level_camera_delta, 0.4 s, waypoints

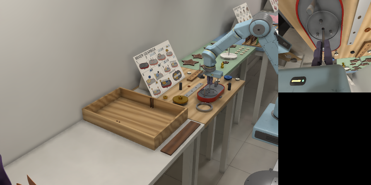R 408 750 1574, 6 99 8, -80 0 60, 6. Base. Camera 1702, -2 46 89, 100 4 0

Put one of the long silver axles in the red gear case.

R499508498500500500494 B500500500
